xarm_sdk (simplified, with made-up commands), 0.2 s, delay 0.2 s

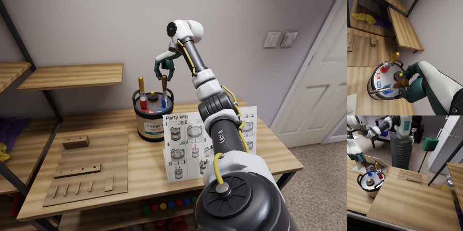R 467 -637 354, -1 0 -100, 100 8 -1, 25, tips 15 28 124, 24 68 126, 6 67 125, -10 40 65, -21 39 59. Base. Head -56 38. Camera 52 -79 699, 42 -65 -63, -83 -56 2
arm.set_servo_cartesian([466.7, -637.3, 353.7, -179.5, 0.0, 94.8])
arm.set_gripper_position(223)
arm.move_thumb(15.3, 27.6, 123.7)
arm.move_index(23.7, 68.2, 125.6)
arm.move_middle(5.8, 67.4, 125.2)
arm.move_ring(-9.7, 40.3, 65.5)
arm.move_little(-21.0, 39.3, 59.3)
base.move(0.0, 0.0, 0.0)
head.move(-56.1, 38.0)

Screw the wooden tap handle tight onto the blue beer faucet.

arm.set_servo_cartesian([466.9, -635.7, 354.0, -179.5, 0.3, 83.8])
arm.set_gripper_position(60)
arm.move_thumb(15.5, 35.6, 122.4)
arm.move_index(23.5, 63.8, 124.8)
arm.move_middle(5.8, 62.9, 123.6)
arm.move_ring(-9.6, 40.2, 60.2)
arm.move_little(-20.3, 40.4, 54.8)
base.move(0.1, 0.0, 0.0)
